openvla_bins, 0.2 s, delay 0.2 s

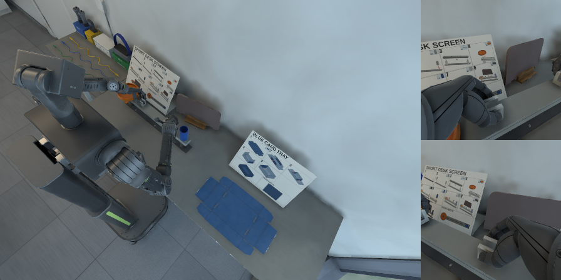R -266 -119 1282, -54 6 84, 58 -69 42, 24, tips 14 19 105, 18 55 105, 4 55 106, -10 54 102, -24 50 92. L -435 -250 1329, 34 74 58, -66 63 -41, 24, tips 12 -19 105, 17 -56 105, 3 -56 105, -10 -56 102, -24 -52 92. Base. Camera 1251, 12 -47 -87

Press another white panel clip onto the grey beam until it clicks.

127 129 130 128 128 128 27 129 138 122 128 122 125 128 125 126 128 126 127 128 128 128 128 128 128 128 128 128 29 128 128 128 128 128 128 128 128 128 128 128 128 128 128 128 128 128 128
